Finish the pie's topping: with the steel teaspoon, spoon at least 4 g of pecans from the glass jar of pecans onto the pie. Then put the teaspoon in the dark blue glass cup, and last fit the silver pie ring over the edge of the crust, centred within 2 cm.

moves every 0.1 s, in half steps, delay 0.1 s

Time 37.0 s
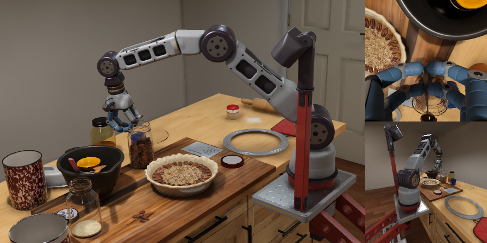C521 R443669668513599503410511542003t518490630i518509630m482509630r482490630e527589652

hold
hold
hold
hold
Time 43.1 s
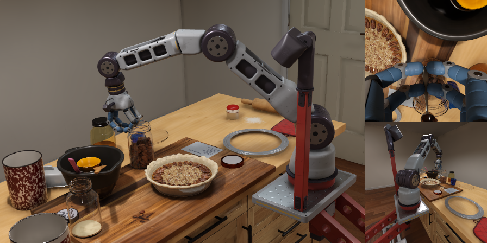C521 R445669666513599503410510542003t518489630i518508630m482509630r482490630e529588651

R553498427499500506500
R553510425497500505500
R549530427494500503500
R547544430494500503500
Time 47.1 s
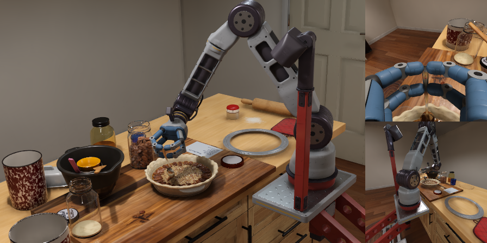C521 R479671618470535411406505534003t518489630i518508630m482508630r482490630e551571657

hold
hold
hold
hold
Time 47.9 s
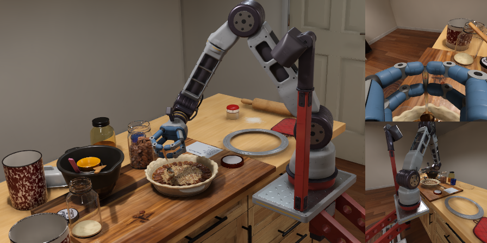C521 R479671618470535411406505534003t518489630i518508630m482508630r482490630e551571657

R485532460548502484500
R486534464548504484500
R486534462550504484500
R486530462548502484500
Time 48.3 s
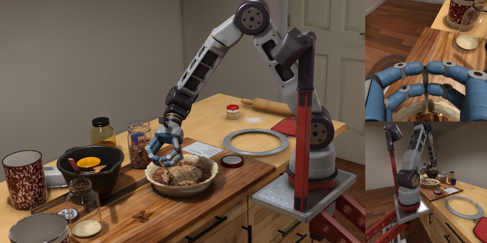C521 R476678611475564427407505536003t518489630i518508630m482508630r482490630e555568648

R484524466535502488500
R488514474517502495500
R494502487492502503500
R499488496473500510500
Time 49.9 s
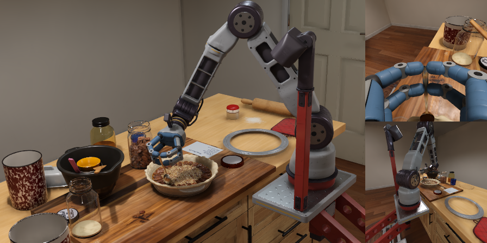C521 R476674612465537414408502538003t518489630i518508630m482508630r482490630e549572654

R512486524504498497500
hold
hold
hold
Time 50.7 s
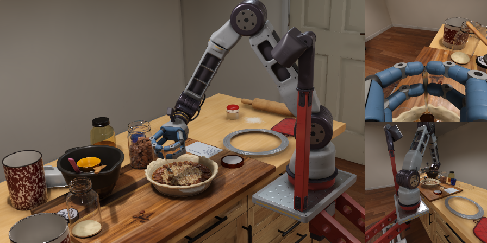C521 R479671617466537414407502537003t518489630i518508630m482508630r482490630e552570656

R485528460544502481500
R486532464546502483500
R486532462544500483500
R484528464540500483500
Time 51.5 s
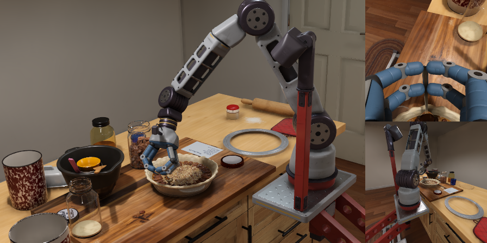C521 R474682605476576439408502539003t518489630i518508630m482508630r482490630e556567641

R505482517464500516500
R507484519468500513500
R507488521470500513500
R509488521470500513500
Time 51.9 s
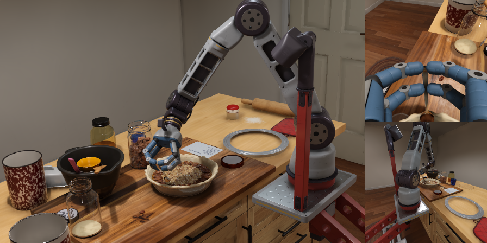C521 R475678607470557423408503539003t518489630i518508630m482508630r482490630e553569647

R507492521472500513500
R507494521473500510500
R507496521475498510500
R507496521477498510500
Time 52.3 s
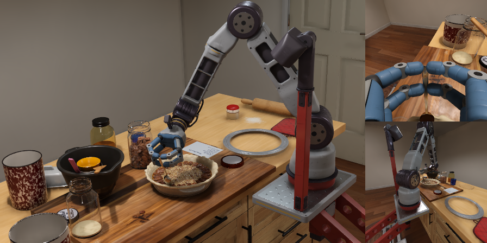C521 R476675611465537414408502538003t518489630i518508630m482508630r482490630e548572654

R507496519479500509500
R509496517479500509500
R506494515481500507500
R504490512485500505500
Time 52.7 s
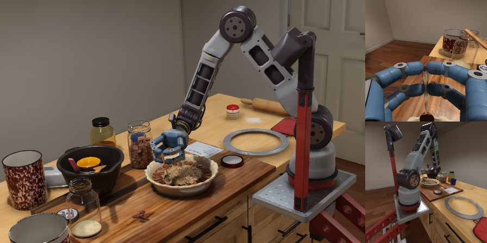C521 R478673615463520409407501538003t519489630i518508630m482508630r482490630e543577659

R503488508496500501500
R503488504508500497500
R502488500523498490500
R499490496532500487500
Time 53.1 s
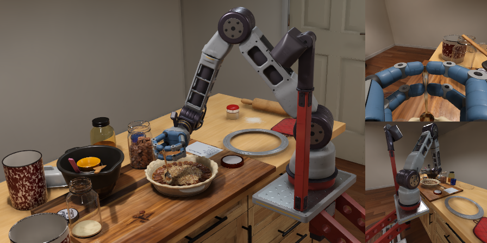C521 R479671617463517409407502538003t518489630i518508630m482508630r482490630e544577661

R499494496525500490500
hold
hold
hold
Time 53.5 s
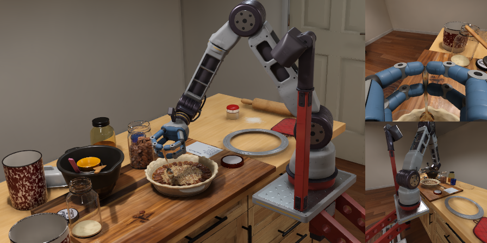C521 R479670617465533412407502538003t518489630i518508630m482508630r482490630e551571657

R503470542504500499500
R503442583506500499500
R502428601506500499500
R491434595504500497500
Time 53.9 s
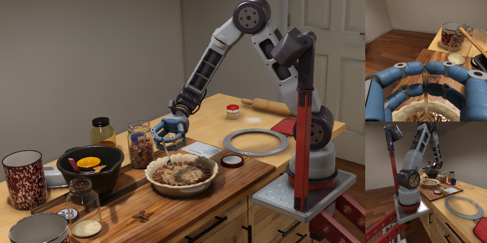C521 R479664626465535413407502538003t518489630i518508630m482508630r482490630e557568659

R474436591504500497500
R455440586504500499500
R444440582504500499500
R436444579
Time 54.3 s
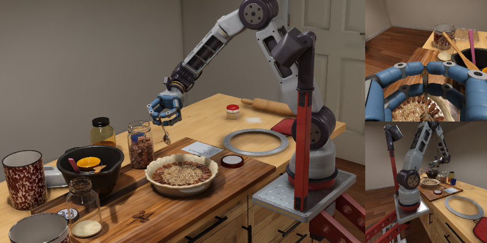C521 R474651645466539414407502538003t518489630i518508630m482508630r482490630e561567664

R433456578502500498500
R435468575504500499500
R440482570504500499500
R442494568504502499500
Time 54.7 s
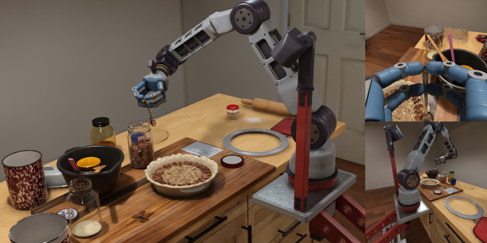C521 R461641662467541415407502537003t518489630i518508630m482508630r482490630e554573671

R444502566
R449504561502500500500
R470504537502500500500
R490500514
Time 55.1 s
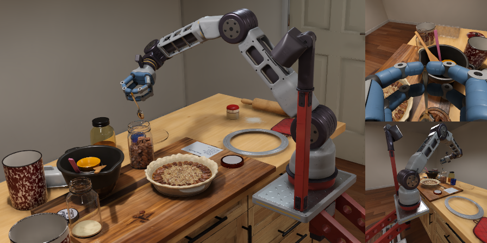C521 R449641677467544416407502537003t518489630i518508630m482508630r482490630e545583680

R500498500
hold
R500500498
hold
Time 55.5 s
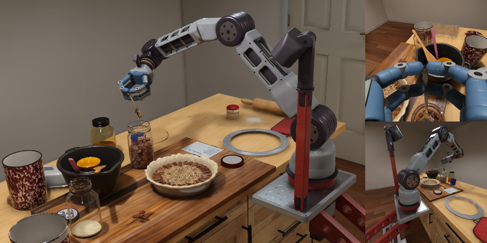C521 R448641679467544417407502538003t518489630i518508630m482508630r482490630e544584681

R502512500492500503500
R508538499479498507500
R510560500469496511500
R509568503468496513500
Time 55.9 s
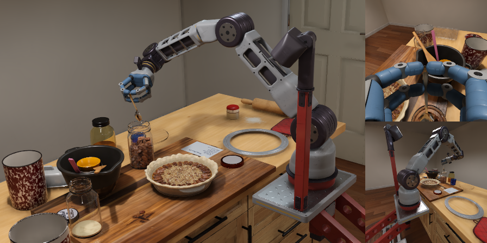C521 R448644678466537414407502537003t518489630i518508630m482508630r482490630e543586683

R507566505473498510500
R505564503479498507500
R502552502489498506500
R500542502498500500500
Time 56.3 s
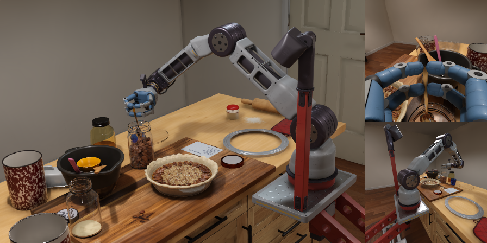C521 R450657679466516408406502535003t518489630i518508630m482508630r482490630e536596690

R503528504506500497500
R503524508512500496500
R504516514514500496500
R507510519513500494500
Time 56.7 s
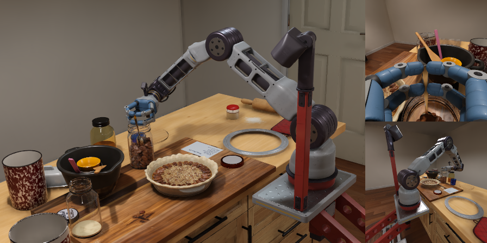C521 R450665680466519408406502535003t518489630i518508630m482508630r482490630e535599691

R510506523513500494500
R510502525513500494500
R507500519512500496500
R504502510
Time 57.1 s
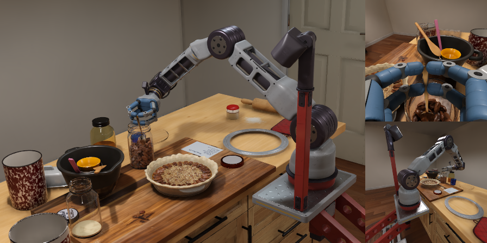C521 R452666684467529410406502535003t518489630i518508630m482508630r482490630e537598692

Rt500502499m500499500r500505496
hold
hold
hold
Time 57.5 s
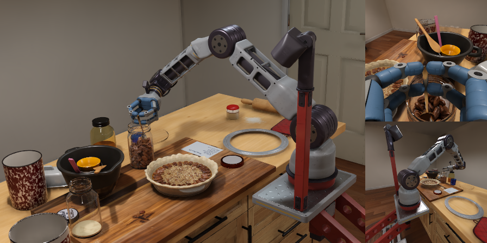C521 R453667685467531411406502535003t519489630i518508630m482509630r482490630e537597692

hold
hold
hold
hold
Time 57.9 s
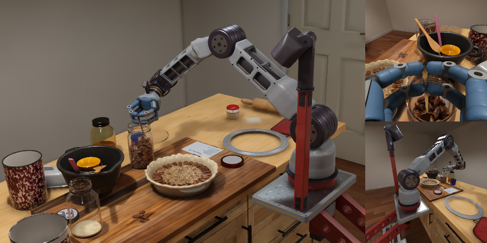C521 R453667685467531411406502535003t519489629i518508630m482509630r482490630e537597692

hold
hold
hold
hold
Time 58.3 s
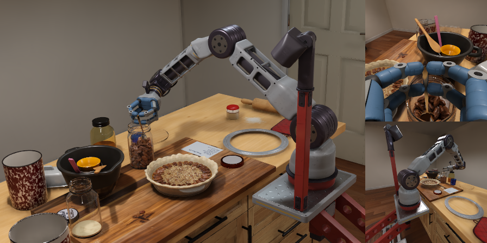C521 R453667685467531411406502535003t518489629i518508630m482509630r482490630e537597692

hold
hold
hold
hold
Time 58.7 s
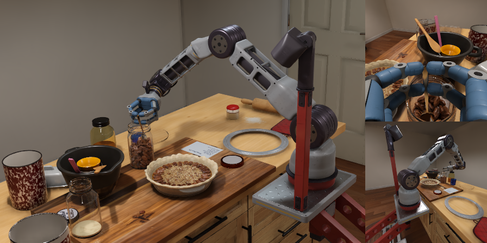C521 R453667685467531411406502535003t518489629i518508630m482509630r482490630e537597692

hold
hold
hold
hold
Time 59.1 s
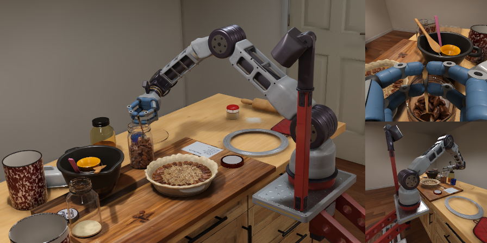C521 R453667685467531411406502535003t519489629i518508630m482509630r482490630e537597692

hold
hold
hold
hold
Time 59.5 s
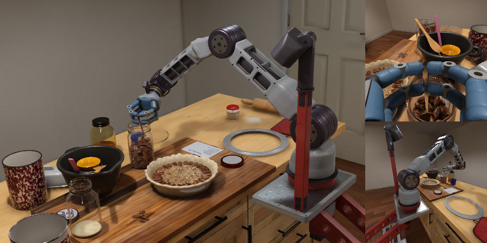C521 R453667685467531411406502535003t519489629i518508630m482509630r482490630e537597692

hold
R496498490515500492500
R493496479530502485500
R490494473538502484500
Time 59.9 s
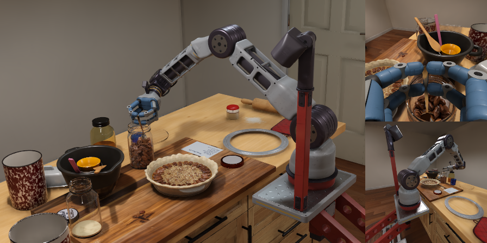C521 R453667685468535412406503535003t518489629i518508630m482509630r482490630e537596691

R490498477538500484500t500501500m500498499
R490498475538500484500
R488498474538500484500
R487500472536500486500
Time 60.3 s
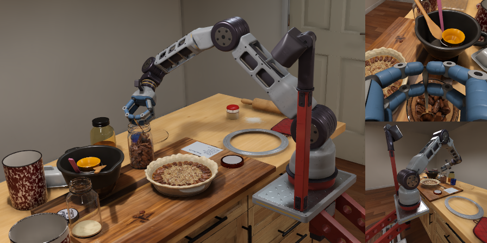C521 R451667680474561425407504536003t518489629i518508630m482509630r482490630e539588681

R488500474536500486500
R490500473536500484500
R489502471534500484500
R490504473534500486500
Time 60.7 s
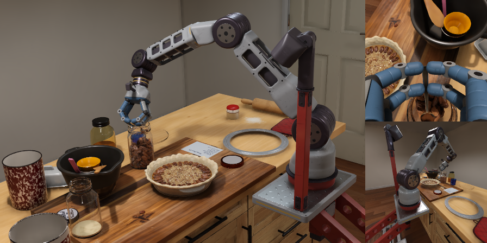C521 R448668675482581444407505537003t519489629i518508630m482509630r482490630e539583671

R490508477536500486500
R491510481536500486500
R493512483538500484500
R495512485538500484500
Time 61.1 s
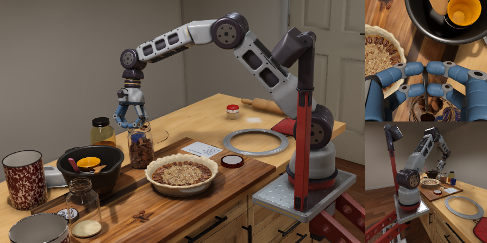C521 R446670670492594467408505538003t519489629i518508630m482509630r482490630e537582662

R495508485538500484500
R496496486538500484500
R494486485536500486500
R496486488523500492500
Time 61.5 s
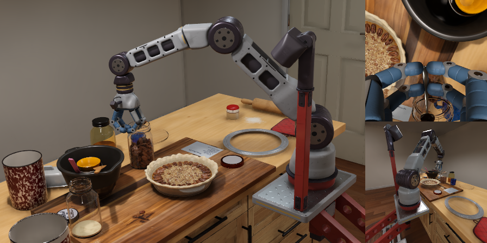C521 R446671668504600495408506540003t519489629i518508630m482509630r482490630e533584654

R499494496510500496500
R500500502
hold
hold
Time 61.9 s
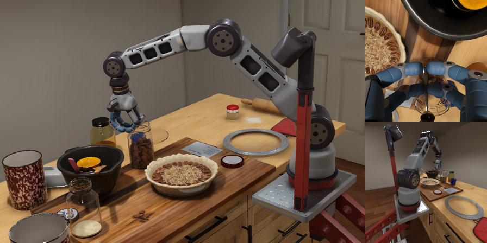C521 R445669667508600505409505540003t519489629i518508630m482509630r482490630e532585651

hold
hold
hold
R522500472503498506500
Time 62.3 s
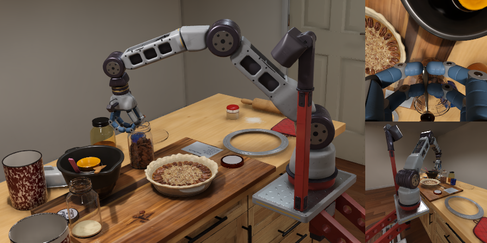C521 R445669667508600505409505540003t519489629i518508630m482509630r482490630e532585651

R542502445506498511500
R552498431508498515500
R550506435506498515500
R552512435504498514500
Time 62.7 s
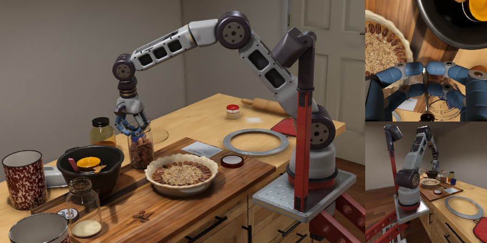C521 R452670658501600509408497539003t519489629i518508630m482509630r482490630e541577645

R549524441502498510500
R548540444499498506500
R550548445494500503500
R550554447494500501500
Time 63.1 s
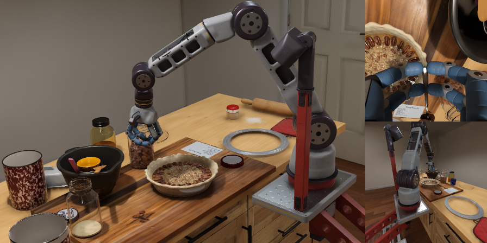C521 R462675645492599511408489538003t519489629i518508630m482509630r482490630e551569639

R549554450494500501500
R549556450494500503500
R549554450492500503500
R547550452490500504500
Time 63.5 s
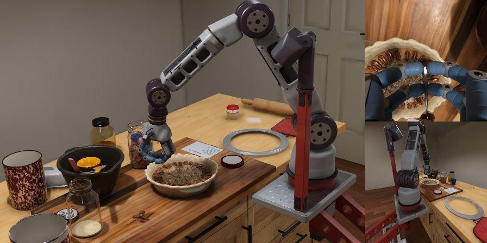C521 R473687634491599507408489538003t519489629i518508630m482509630r482490630e554568636

R542542457486500504500
R530518473473500508500
R517496491462500514500
R509480507456500517500
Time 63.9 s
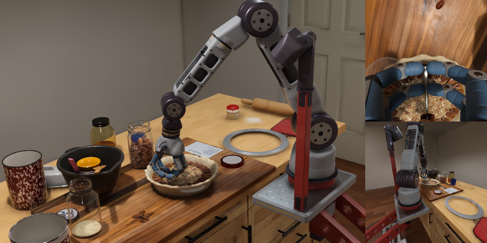C521 R481695624487599495409490539003t519489629i518508630m482509630r482490630e557566635

R506476511456500517500
R504472514455500519500
R505468517453500520500
R506466523451500520500
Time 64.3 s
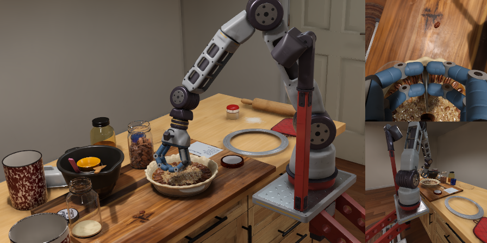C521 R483690625474590465410491543003t519489629i518508630m482509630r482490630e563564643

R506466525453500520500
R508466527453500522500
R510466527453500522500
R511468529453500520500
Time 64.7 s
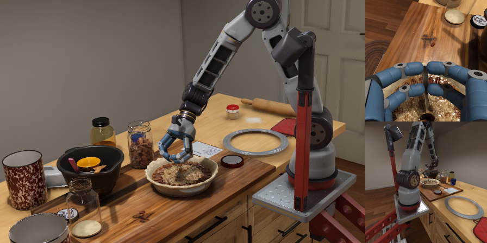C521 R484682629462568437412493546003t518489629i518508630m482509630r482490630e563564653

R511470531455498519500
R510478525462498516500
R504490514479500507500
hold
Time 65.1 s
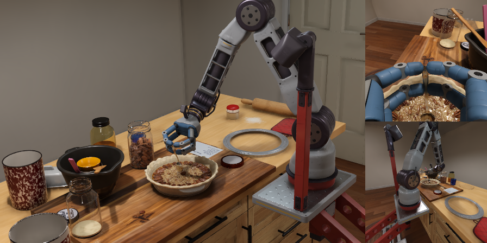C521 R486675635454538420412496548003t519489630i518508630m482509630r482490630e558569664

hold
R502500498
hold
hold
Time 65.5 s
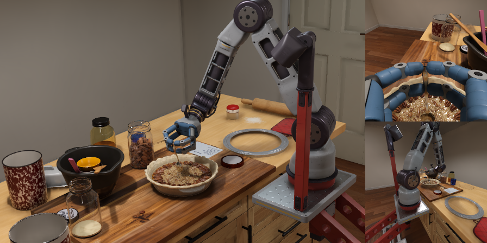C521 R486674635454536419413497548003t519489630i518508630m482509630r482490630e557569665

hold
R482450511
R463402524500500502500
R454390540502498502500
